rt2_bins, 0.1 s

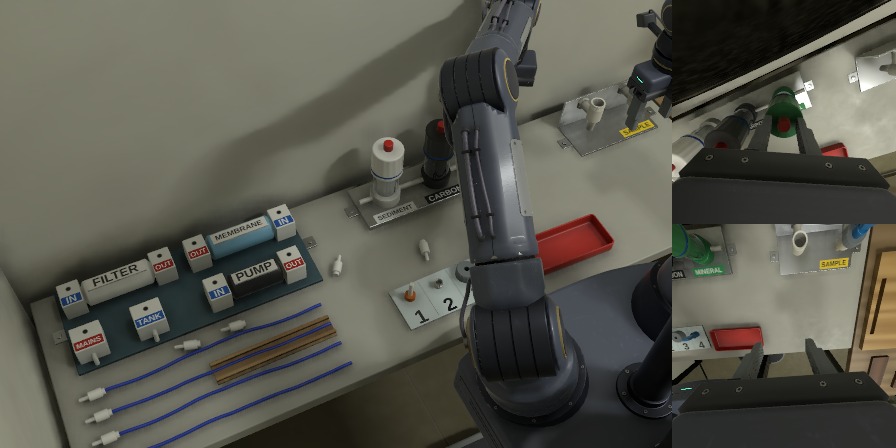R 371 -273 223, 0 0 -100, 0 -100 0, 60. L 551 -81 163, 0 0 -100, -47 -88 0, 34. Base. Camera -338 638 1281, 55 -24 -80, -41 -91 0

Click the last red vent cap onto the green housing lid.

0 128 128 128 128 128 128 115 128 128 134 128 128 128 176 128 128 128
